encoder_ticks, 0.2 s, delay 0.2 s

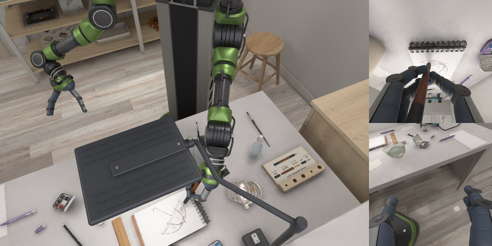R joints 58 1 65 43 -110 -14, 380 -370 94, 66 35 -67, 45 -89 -3, 126, tips 0 -75 146, 12 74 147, -12 74 147. L joints 14 -6 79 3 -20 -143, 527 265 89, 40 -35 -85, 73 68 7, 0, tips 0 5 144, 12 -14 147, -12 0 144. Torso joints 797. Base. Camera 829 384 922, -55 -25 -80, -38 93 -3
2705,2061,2786,2532,795,1892,126,0,-75,146,12,74,147,-12,74,147,2204,1980,2942,2087,1822,425,0,0,5,144,12,-14,147,-12,0,144,797,0,0,2048

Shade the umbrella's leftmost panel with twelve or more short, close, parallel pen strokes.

2704,2061,2786,2533,795,1892,126,0,-75,146,12,74,147,-12,74,147,2177,1999,2931,2020,1812,502,1,0,-2,141,12,-5,144,-12,1,144,797,0,0,2048
